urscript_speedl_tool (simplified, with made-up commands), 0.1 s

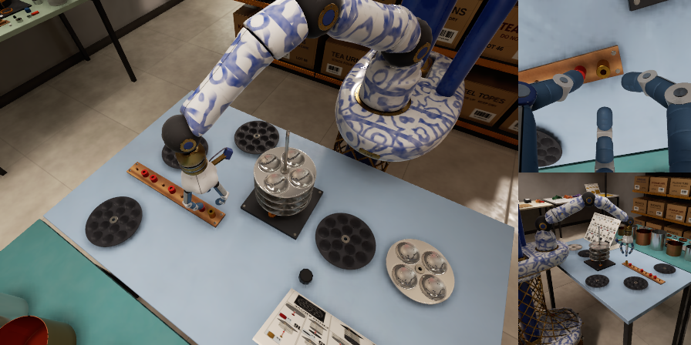R -155 631 365, 2 100 0, 22 0 -98, 42, tips 0 -32 146, 24 14 146, -24 14 146. Base. Camera 1515, -2 82 58, 100 3 0

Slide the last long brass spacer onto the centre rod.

speedl(in_tool([-0.012, 0.012, 0.105, 0.00, 0.00, 0.00]), a=5)
rq_move(178)
set_thumb([0.000, 0.014, -0.001])
set_index([0.000, 0.000, 0.000])
set_middle([0.000, 0.000, 0.000])
set_base([0.000, 0.000, 0.00])
